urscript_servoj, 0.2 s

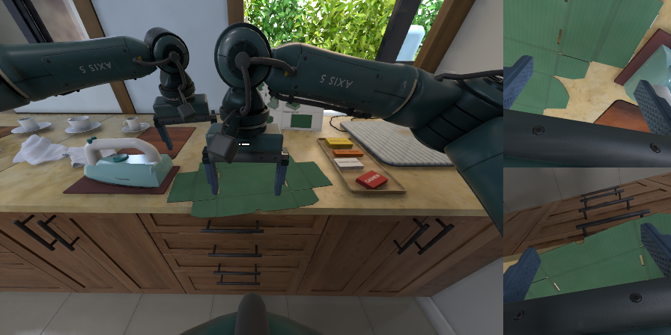R joints 107 14 -79 101 -71 101 -88, 355 11 1047, 0 0 -100, 1 100 0, 109. L joints 117 33 -99 88 -79 91 -114, 525 160 1056, 21 3 -98, -22 98 -1, 110. Torso joints 324. Base. Head 0 36. Camera 116 1 1267, 81 0 -59, 0 -100 0
servoj([1.8609, 0.2381, -1.3726, 1.7693, -1.2380, 1.7631, -1.5356]) # right
rq_move(2) # right
servoj([2.0366, 0.5797, -1.7318, 1.5317, -1.3736, 1.5895, -1.9930]) # left
rq_move(0) # left
set_torso([0.324])
set_base([0.000, 0.000, 0.0000])
set_head([0.0023, 0.6282])

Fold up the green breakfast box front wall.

servoj([1.8271, 0.3499, -1.4107, 1.7541, -1.3189, 1.7282, -1.4848]) # right
rq_move(88) # right
servoj([1.9859, 0.5570, -1.7531, 1.4603, -1.4348, 1.5343, -2.0317]) # left
rq_move(89) # left
set_base([0.000, 0.000, -0.0001])
